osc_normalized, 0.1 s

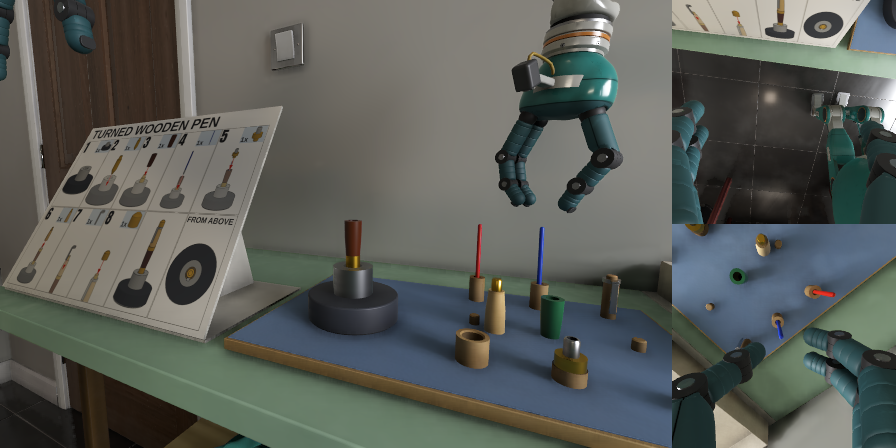R 616 -52 929, 0 10 -99, 62 78 8, 32, tips 0 -24 145, 12 24 147, -12 24 146. L 351 390 1057, 0 0 -100, 0 -100 0, 126, tips 0 75 145, 12 -74 147, -12 -74 147. Head 22 7. Camera 177 34 940, 92 37 -12, 37 -93 0

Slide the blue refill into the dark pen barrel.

[0.008, -0.014, -0.021, 0.000, 0.000, 0.000, 0.49, 0.000, 0.000, 0.000, 0.000, 0.000, 0.000, 0.000, 0.000, 0.000, 0.000, 0.000, 0.000, 0.000, 0.000, 0.000, -1.00, 0.000, 0.000, 0.000, 0.000, 0.000, 0.000, 0.000, 0.000, 0.000, 0.000, 0.000]
